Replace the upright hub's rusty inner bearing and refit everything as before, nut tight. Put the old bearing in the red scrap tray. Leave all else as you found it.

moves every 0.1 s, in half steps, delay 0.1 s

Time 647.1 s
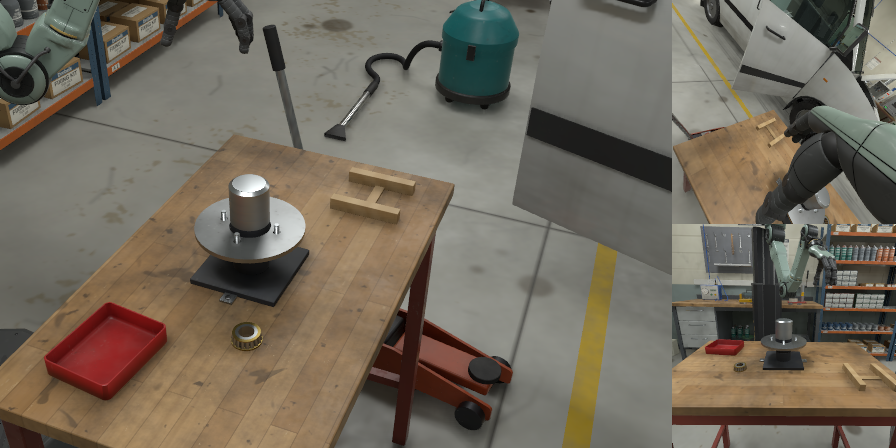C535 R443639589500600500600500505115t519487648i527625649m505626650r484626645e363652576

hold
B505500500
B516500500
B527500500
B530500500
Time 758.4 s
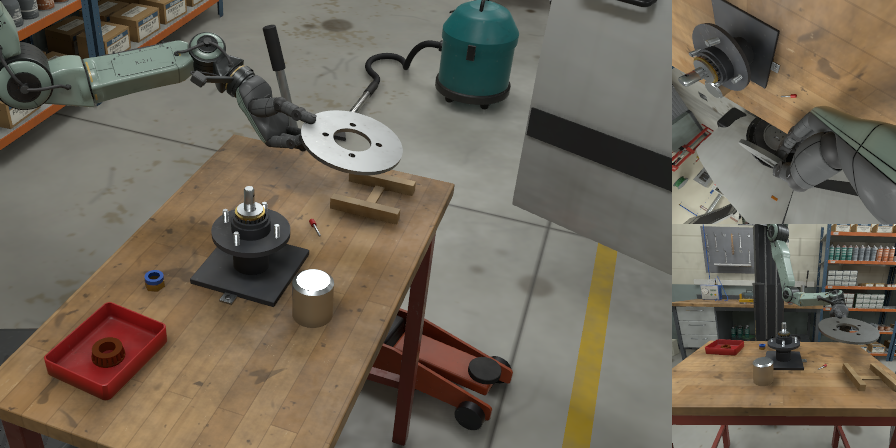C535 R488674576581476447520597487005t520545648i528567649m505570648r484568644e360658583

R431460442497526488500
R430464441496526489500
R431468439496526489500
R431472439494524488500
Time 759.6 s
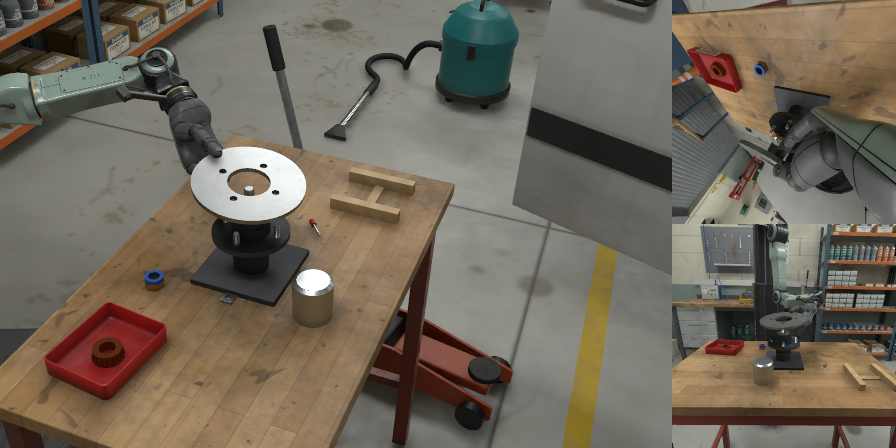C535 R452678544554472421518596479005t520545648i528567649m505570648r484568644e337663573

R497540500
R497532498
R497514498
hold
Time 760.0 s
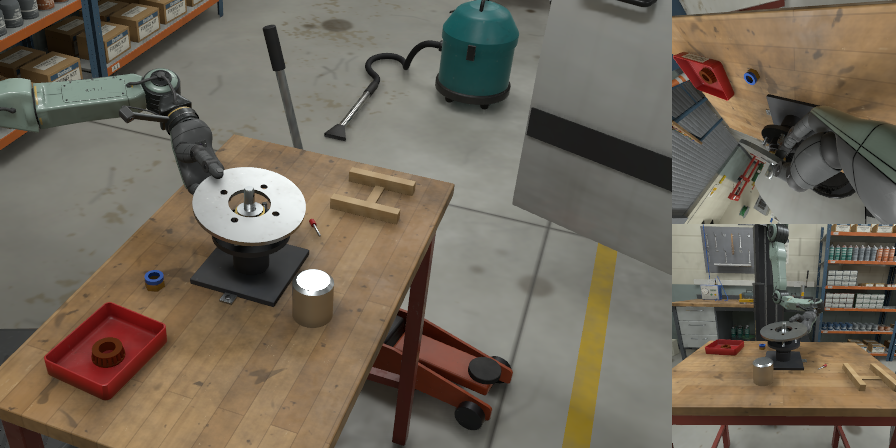C535 R451686544554472421518596479005t520545648i527567649m504570648r484568644e338663573

R500492500
hold
hold
R498494499
R498498499
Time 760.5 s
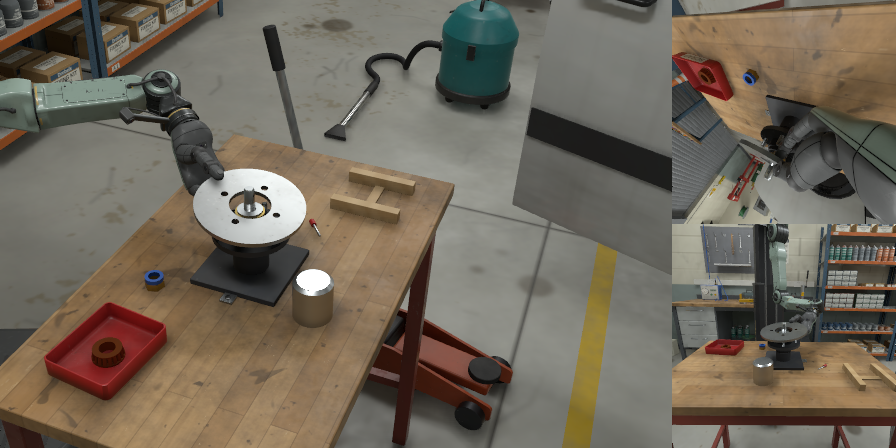C535 R452686544555473421517596479005t520545648i528567649m504570648r484568644e338663573

R499502502493500492500
R499502502
R500502500492500494500t505545473i498475488
R500500500
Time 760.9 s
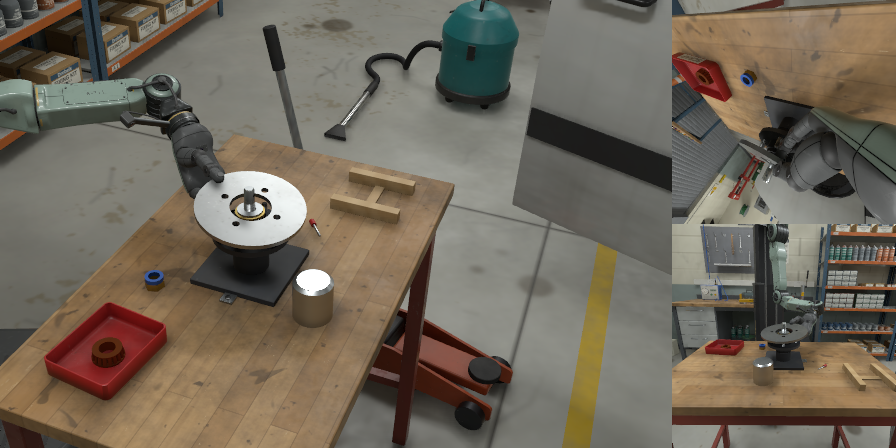C535 R452688545554471421518596478005t520545648i528567649m505570648r484568644e338663574

R498502499
R498506499
R498510499493500492500
R498510499
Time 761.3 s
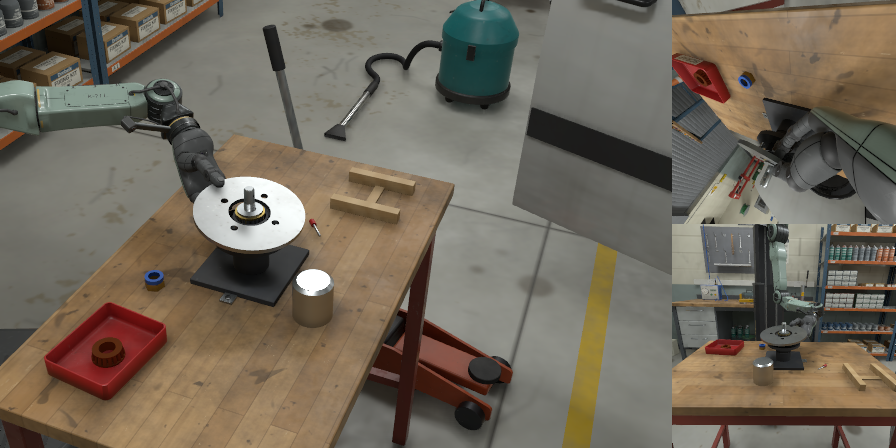C535 R452691545554470421519595477005t520545648i530567648m505570648r484569644e339663574

R498506499492500494500
hold
hold
R498490499493500492500
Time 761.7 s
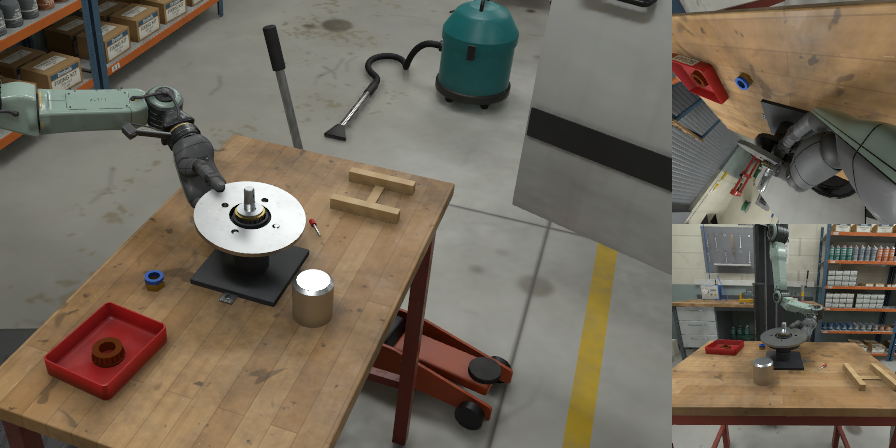C535 R452693545554469422519595476005t520545648i530567648m505570648r484569644e339663574

hold
hold
hold
hold
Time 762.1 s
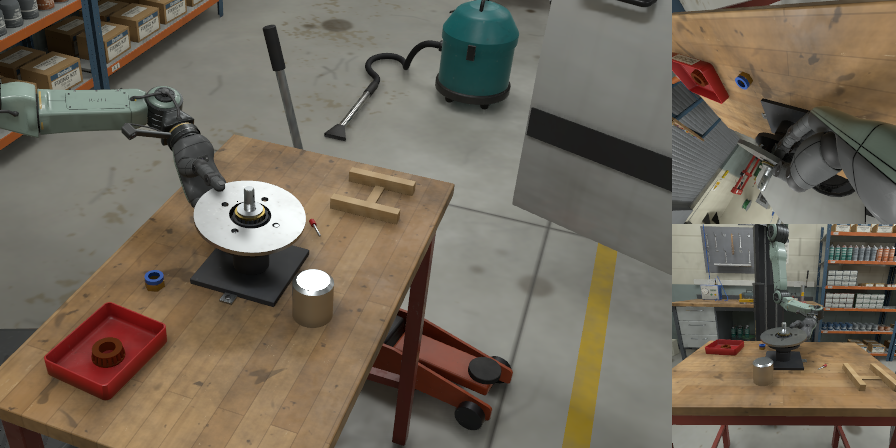C535 R452692545554469422520595476005t520545648i530567648m505570648r484569644e339663574

hold
R497490498
hold
hold
R498492499
